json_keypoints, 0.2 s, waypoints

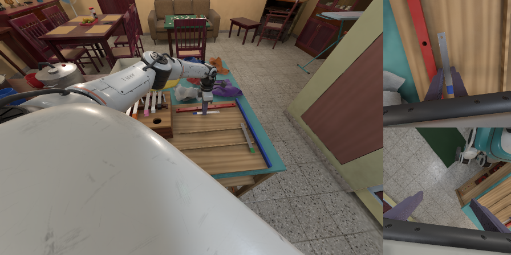R 303 -319 496, 0 0 -100, 0 100 0, 128. L 604 375 24, 0 0 -100, -67 -74 0, 21. Base. Head 42 52. Camera 126 50 586, 46 41 -78, 67 -74 0
{"right": {"points": [303.3, -319.1, 616.3, 303.4, -393.1, 496.3, 303.4, -245.1, 496.2]}, "left": {"points": [603.8, 375.0, 144.0, 590.0, 360.0, 24.0, 617.4, 390.1, 24.0]}, "base": [0.0, 0.0, 0.000], "head": [0.732, 0.901]}

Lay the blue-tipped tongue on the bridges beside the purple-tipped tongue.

{"right": {"points": [303.3, -318.9, 616.3, 303.4, -392.9, 496.4, 303.4, -244.9, 496.3]}, "left": {"points": [604.0, 374.9, 144.0, 597.3, 367.6, 24.0, 610.7, 382.4, 24.0]}, "base": [0.0, 0.1, 0.000], "head": [0.730, 0.901]}
